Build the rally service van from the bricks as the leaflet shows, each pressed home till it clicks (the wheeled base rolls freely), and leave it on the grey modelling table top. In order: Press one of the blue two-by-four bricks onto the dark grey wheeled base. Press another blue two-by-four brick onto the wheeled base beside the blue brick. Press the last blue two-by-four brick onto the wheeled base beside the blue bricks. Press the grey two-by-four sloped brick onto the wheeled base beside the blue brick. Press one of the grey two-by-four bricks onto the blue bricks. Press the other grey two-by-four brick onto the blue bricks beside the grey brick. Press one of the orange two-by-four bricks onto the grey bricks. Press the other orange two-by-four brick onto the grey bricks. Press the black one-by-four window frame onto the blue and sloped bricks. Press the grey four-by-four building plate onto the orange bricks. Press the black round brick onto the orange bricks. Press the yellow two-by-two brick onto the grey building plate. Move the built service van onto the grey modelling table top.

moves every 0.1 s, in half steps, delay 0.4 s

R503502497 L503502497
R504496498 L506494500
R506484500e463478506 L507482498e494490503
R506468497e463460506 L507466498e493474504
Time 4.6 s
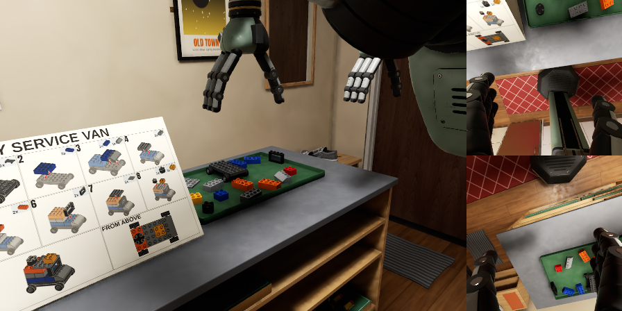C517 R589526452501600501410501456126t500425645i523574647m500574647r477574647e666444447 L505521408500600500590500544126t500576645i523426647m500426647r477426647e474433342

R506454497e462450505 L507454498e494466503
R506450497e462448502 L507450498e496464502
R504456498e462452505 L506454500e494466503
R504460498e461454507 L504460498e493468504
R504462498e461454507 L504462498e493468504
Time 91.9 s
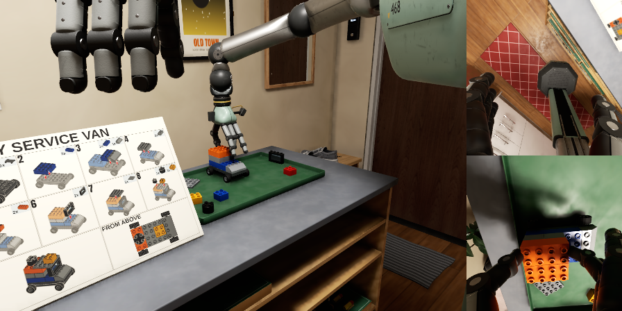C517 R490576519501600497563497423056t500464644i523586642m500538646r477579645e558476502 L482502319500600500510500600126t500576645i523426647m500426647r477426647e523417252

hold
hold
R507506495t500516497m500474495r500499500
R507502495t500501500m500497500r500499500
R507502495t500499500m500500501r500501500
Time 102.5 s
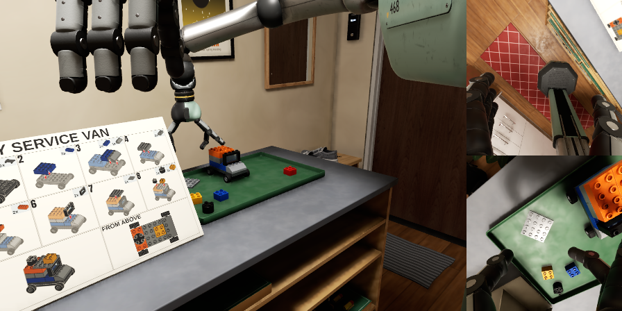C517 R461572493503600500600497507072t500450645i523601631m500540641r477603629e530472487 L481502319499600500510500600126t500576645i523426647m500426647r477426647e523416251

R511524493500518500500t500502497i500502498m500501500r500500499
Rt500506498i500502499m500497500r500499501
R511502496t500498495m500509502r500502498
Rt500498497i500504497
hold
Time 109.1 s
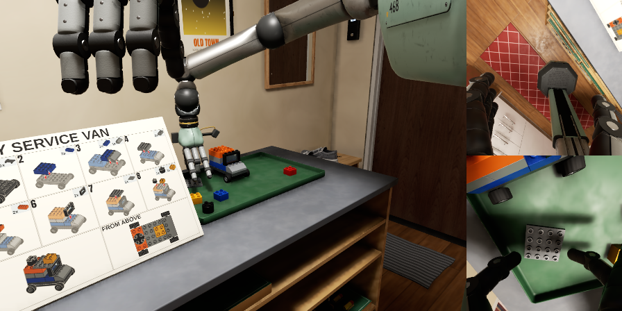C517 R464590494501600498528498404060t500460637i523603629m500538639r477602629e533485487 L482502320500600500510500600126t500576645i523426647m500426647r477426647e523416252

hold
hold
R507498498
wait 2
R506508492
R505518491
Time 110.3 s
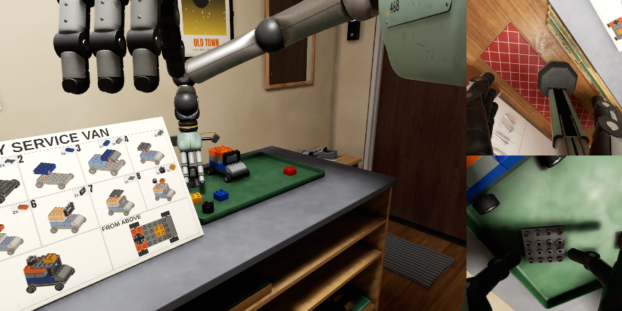C517 R463593493500600498520498402060t500460637i523603629m500538639r477602629e532487485 L482502320500600500510500600126t500576645i523426647m500426647r477426647e523416252

hold
hold
Rt500504495m500496495
R509502495t500505497m500495499
Rt500511498i500498502m500485497r500496503
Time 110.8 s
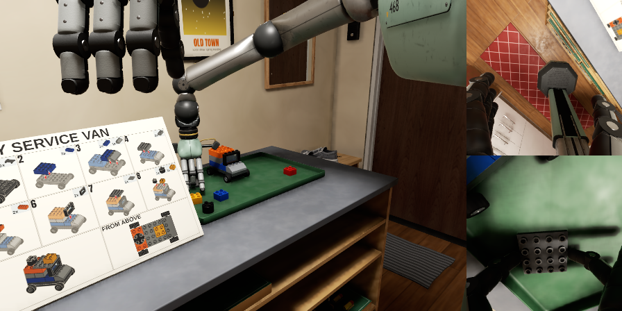C517 R463597493500600498520498402060t500460637i523603629m500538639r477602629e531489484 L482502320500600500510500600126t500576645i523426647m500426647r477426647e523416252

Rt500505500i500496503m500492500r500494505
R509500495500502500500t500502501m500495500
Rt500501500m500496499
R509502495t500503499i500496503m500495498r500497502
R509500495498500499500t500504498i500496503m500493497r500497502
R509498495t500505498i500495504m500492497r500497502
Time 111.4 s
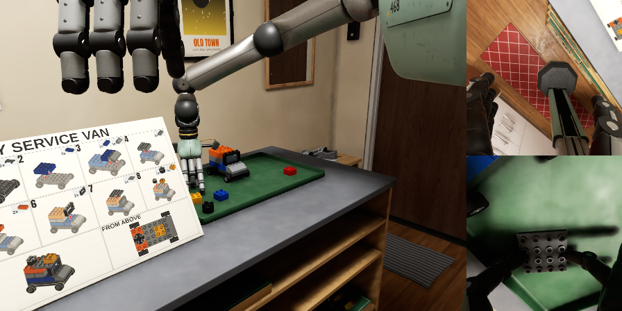C517 R463597493500600498520498402050t500465635i523599632m500533637r477597633e531489484 L482502320500600500510500600126t500576645i523426647m500426647r477426647e523416252

R509496495t500506498i500496503m500491497r500497502
R509480495t500507498i500496503m500490497r500496503
R509456495t500508497i500495503m500489496r500496503
R509438495i500495503m500488496r500496503e485472493
R508430493500502500500t500509497i500495503m500487496r500495503
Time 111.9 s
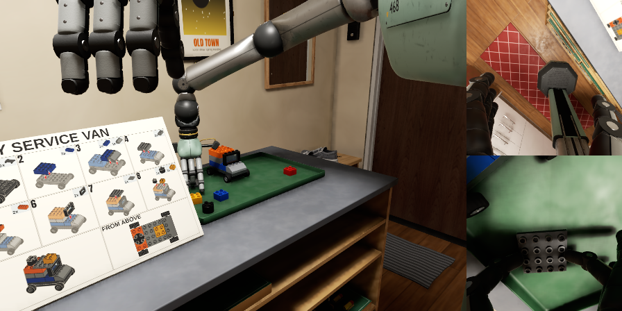C517 R463596493500600498520498402051t500464634i523594636m500533636r477593636e531489484 L482502320500600500510500600126t500576645i523426647m500426647r477426647e523416252

R511424499500514500500t500510497i500495503m500486495r500495503
R522420505498534499500t500510496i500495503m500485494r500495503
R537428515498550499500t500511496i500495503m500484494r500495503e513466513
R561450529501560498500t500512496i500495503m500483494r500495502e526464521
R578470540501566498500i500495502r500496502e540480524
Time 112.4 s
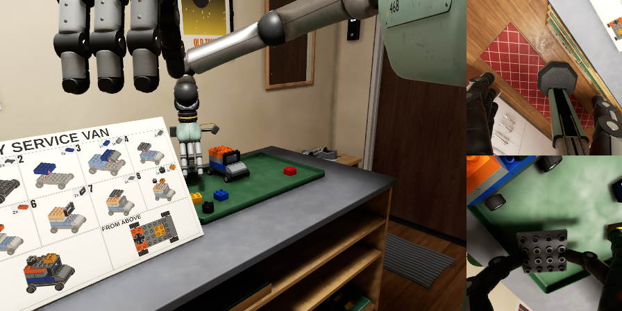C517 R464580494499600498516498401051t500464634i523587640m500533636r477587640e536480490 L482502320500600500510500600126t500576645i523426647m500426647r477426647e523416252

R583486544498568499500i500496502r500496502e549496522
R584496542498568499500
R577498539498564499500
R559504529500556500500t500511496i500498501r500498501
R534518515500542500500
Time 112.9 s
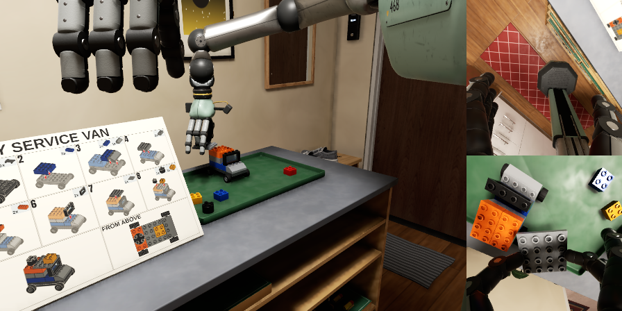C517 R479567503499600499460499408051t500464634i523580644m500533636r477581644e553471501 L482502320500600500510500600126t500576645i523426647m500426647r477426647e523416252

R514518501498526499500m500484495
R505510497500510497500
R502502494501502498500
hold
R505498497
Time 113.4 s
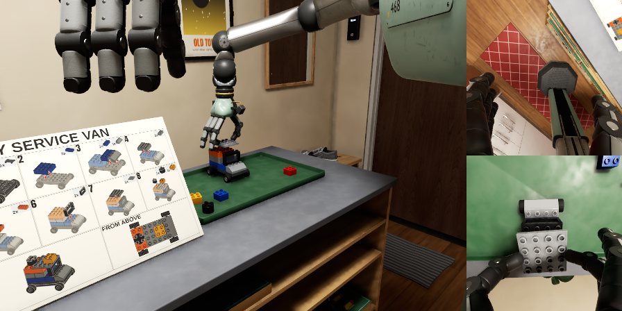C517 R492569510498600499423498436051t500464634i523578645m500533636r477578645e565472504 L482502320500600500510500600126t500576645i523426647m500426647r477426647e523416252

hold
hold
R504500495
hold
hold
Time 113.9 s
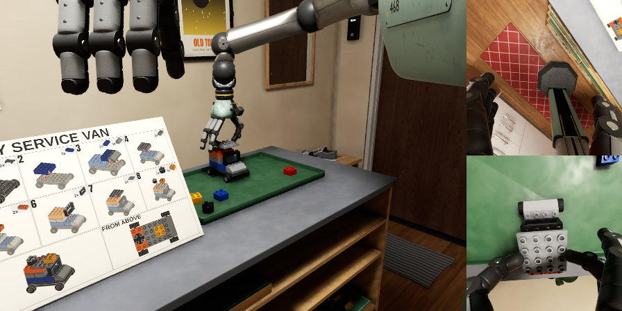C517 R492569510499600500423499437051t500464634i523578645m500533636r477578645e564472504 L482502320500600500510500600126t500576645i523426647m500426647r477426647e523416252

hold
R507508495
R508514493
R507516495
R504514495
R504508495
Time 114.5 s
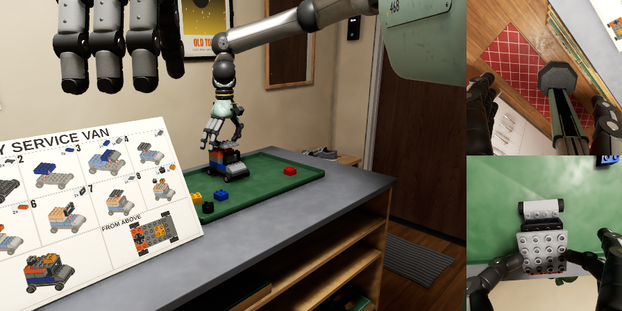C517 R492570510499600500423499436051t500464634i523578645m500533636r477578645e564472504 L482502320500600500510500600126t500576645i523426647m500426647r477426647e523416252

R504506495
R505506497
R505506497
R505506497
R505508497
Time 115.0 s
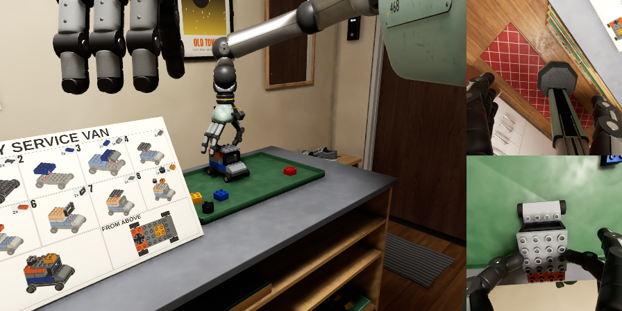C517 R492573510499600500423499436051t500464634i523578645m500533636r477578645e564473504 L482502320500600500510500600126t500576645i523426647m500426647r477426647e523416252

hold
R504508498501500498500
hold
hold
R505508497500500500500
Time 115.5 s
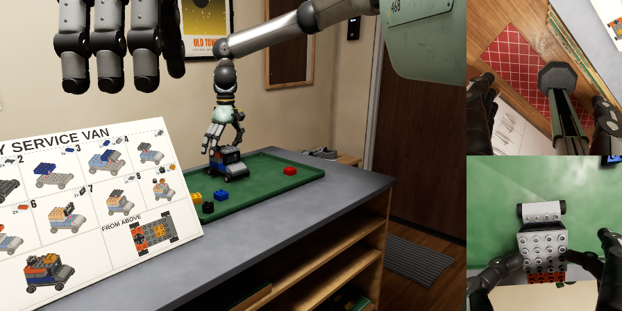C517 R492574510499600500423499436051t500465634i523578645m500534636r477578645e564473504 L482502320500600500510500600126t500576645i523426647m500426647r477426647e523416252

Rt500508498m500488497
R507504495t500503499m500496499
R507502495t500500501m500500501
Rt500499501m500501501
Rt500499502m500501502
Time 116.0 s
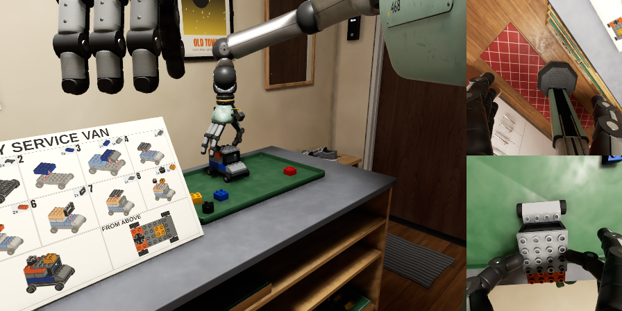C517 R492574510499600500423499436051t500465634i523578645m500534636r477578645e564473504 L482502320500600500510500600126t500576645i523426647m500426647r477426647e523416252

Rt500498503m500502503
R504496495t500495506m500504506
R504472495t500490510i500508496m500508511r500508496
R499450494t500490509i500514492m500510510r500514492
R485458480497500503500t500494506i500517490m500506505r500514492
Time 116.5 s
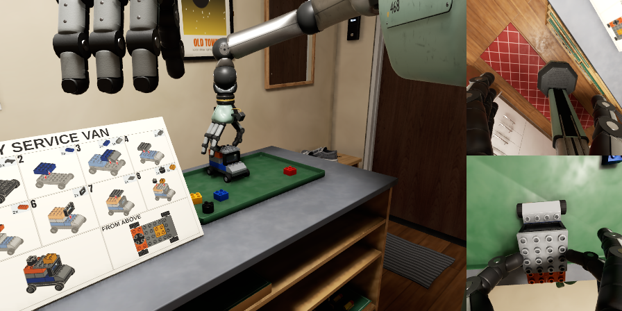C517 R492574510499600500423499436054t500464635i523578645m500535637r477578645e564473504 L482502320500600500510500600126t500576645i523426647m500426647r477426647e523416252

R468480464494500508500t500498502i500513491m500501500r500513491
R460500460490500510500i500512491m500499499r500512491
R465510467490500510500i500508493r500510492
R482516481i500506495
R499518492
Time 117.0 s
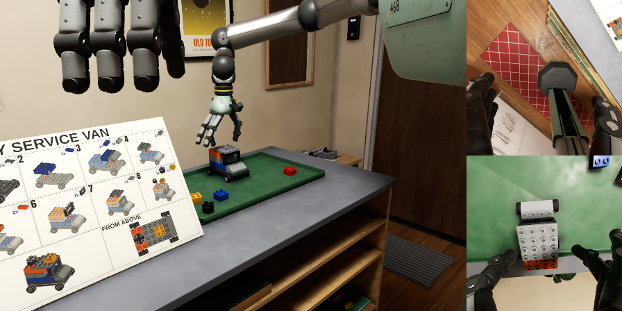C517 R488565506496600498423496436075t500452646i523594636m500545647r477592637e564472504 L482502320500600500510500600126t500576645i523426647m500426647r477426647e523416252

R505522497i500502499
R505528497r500501499e466510488
R505532494
R504540495499500502500
R504542498
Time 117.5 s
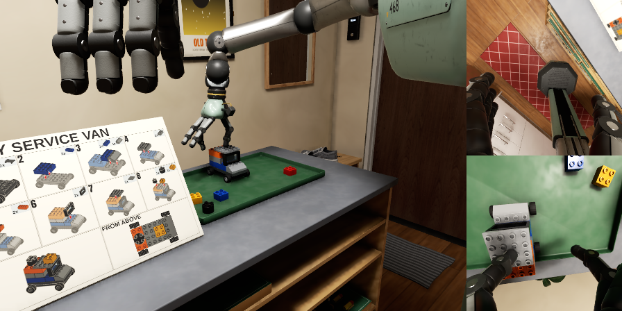C517 R483569502492599493423489437073t500454645i523602629m500545647r477602630e561473503 L482502320500600500510500600126t500576645i523426647m500426647r477426647e523416252

R504534498
R507522495t500500502
R509508495
R508498496
R508490493t500500502
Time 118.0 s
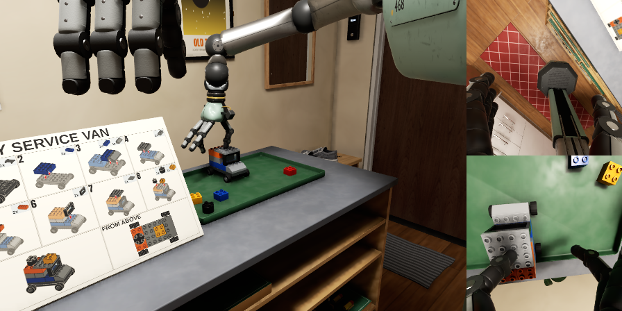C517 R483571502494600497423493437074t500453643i523603629m500545647r477602629e558474502 L482502319499600500510500600126t500576645i523426647m500426647r477426647e522416252

R508476493
R506466492
R505474494t500500499
Rt500500499
hold
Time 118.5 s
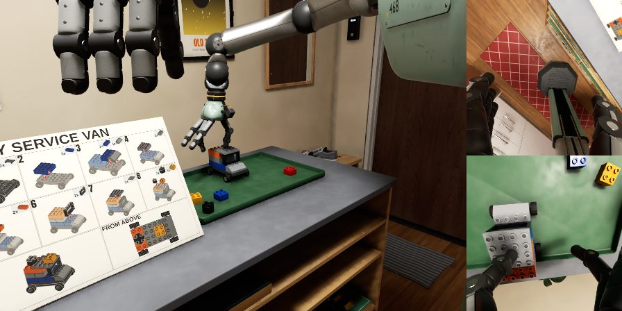C517 R483568503492600494423490437073t500453646i523603629m500545647r477602629e561473503 L481502320500600500510500600126t500576645i523426647m500426647r477426647e523416252

hold
hold
hold
R505500494
hold
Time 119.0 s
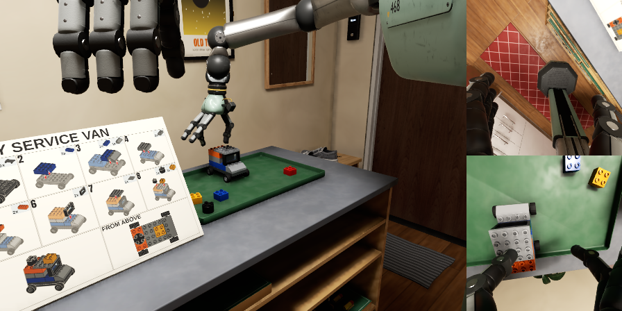C517 R483565502491599493423489437073t500453645i523603629m500545647r477602629e563472504 L482502320500600500510500600126t500576645i523426647m500426647r477426647e523416252

hold
R503502497
hold
Rm500501500
Rt500496501m500505501
Rt500490503m500514502
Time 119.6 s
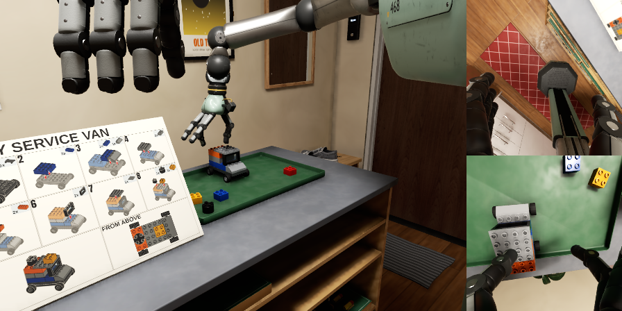C517 R483565502491599494423489437073t500453645i523603629m500545647r477602629e563472504 L482502320500600500510500600126t500576645i523426647m500426647r477426647e523416252

Rt500477502m500523501
Rt500478500m500524499
Rt500481498
Rt500489497m500508498
hold
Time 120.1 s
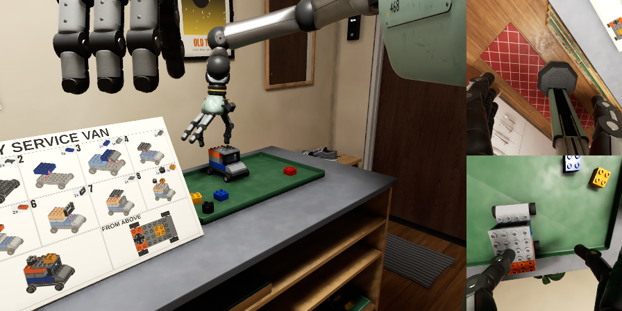C517 R483565502491599494423489437095t500444647i523603629m500557649r477602629e563472504 L482502320500600500510500600126t500576645i523426647m500426647r477426647e523416252

hold
R504488488t500500499m500499500
R503478477500498500500t500504500m500495500
R502486453500486500500t500508500m500492500
R499502428501472498500t500510500m500490500
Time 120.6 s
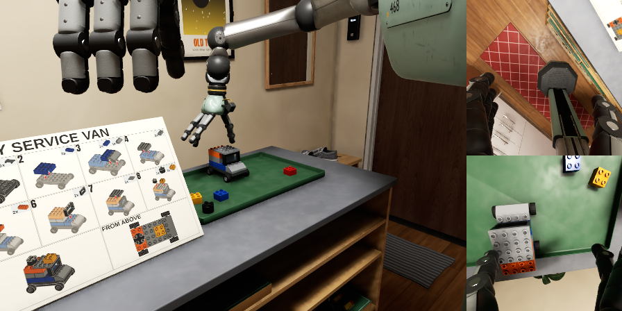C517 R483565502491599493423489437126t500426645i523603629m500574647r477602629e563472504 L482502320500600500510500600126t500576645i523426647m500426647r477426647e523416252

R498512413501456498500t500511500m500490500
R498516411501442498500t500509500m500489500
R499518409504432498500t500507500m500490500e441506478
R499518409504428498500t500506499m500490499e436506474
R499516409503424500500t500506499m500489499e433508472
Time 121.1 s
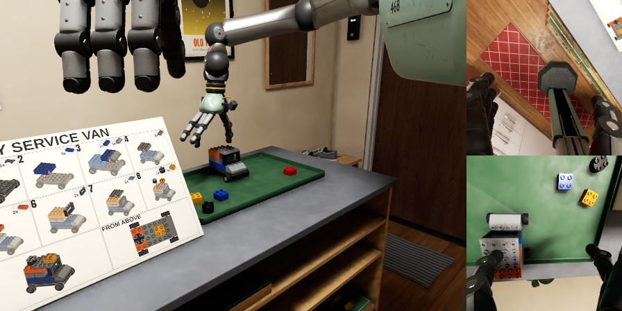C517 R483564488493599492438490423108t500436645i523603629m500562647r477602629e560472503 L482502320500600500510500600126t500576645i523426647m500426647r477426647e523416252

R499516409503418500500t500506500m500489500
R499516409503418500500t500507500m500489500
R501520410504420501500t500508500m500494500
R501532416504422501500t500509500m500495500
R499544428504426501500t500509500m500496500
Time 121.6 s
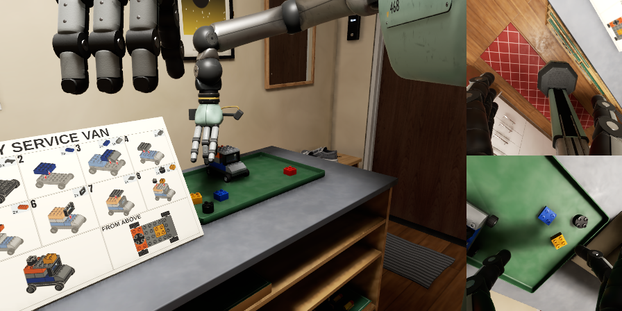C517 R481568464499600493504493400084t500445645i523603629m500547646r477602629e546473498 L482502320500600500510500600126t500576645i523426647m500426647r477426647e523416252

R501556452502432501500t500509500
R503564477502440501500t500498500m500498500e470522473
R505552494502454501500t500505499i500499501m500486498r500498502e478514480
R503532497500468503500t500501500i500500499m500499500r500501500
R504516498500484503500t500504499
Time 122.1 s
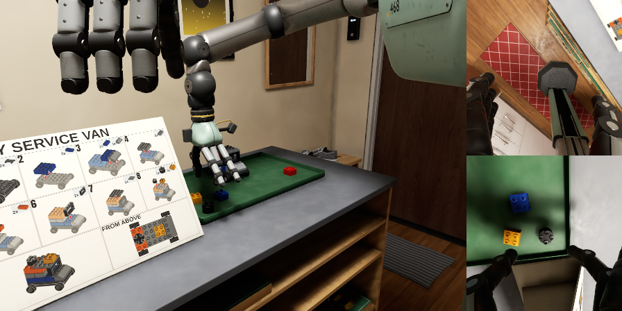C517 R481579445503600497569496428065t500456645i523603629m500538647r477602629e532478488 L482502320500600500510500600126t500576645i523426647m500426647r477426647e523416252

Rt500504500i500501499
Ri500504497
Ri500504496
R503502497i500502498m500498500r500501499
R501508496t500504500m500495500
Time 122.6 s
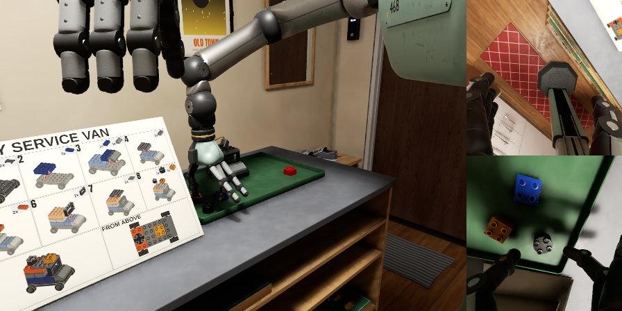C517 R481587444502600498586497448059t500459645i523600632m500536646r477602629e530480486 L482502320500600500510500600126t500576645i523426647m500426647r477426647e523416252

R501516496t500507500m500491500
R503524497t500510500m500489500
R503526497t500512500m500488500
R503520497t500512500m500488500
R504514498t500512500m500489500
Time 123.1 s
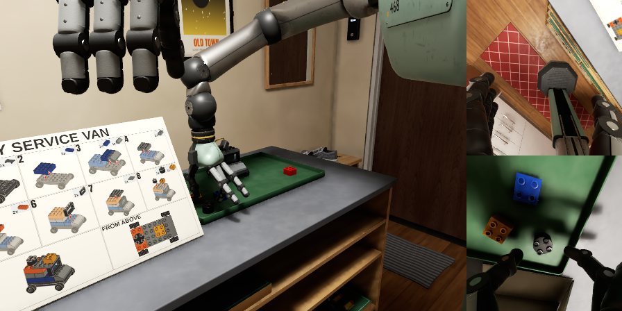C517 R481589444502600498585497448051t500463645i523603629m500532647r477601630e530481486 L482502320500600500510500600126t500576645i523426647m500426647r477426647e523416252

R504508498t500511500m500495500
R504504498501502498500t500505498i500499501m500492497r500501499
Rt500514494i500495504m500476489r500498501
R504502498500500500500t500523489i500494505m500462479r500495504
R503500497t500525488i500494505m500460477r500493505
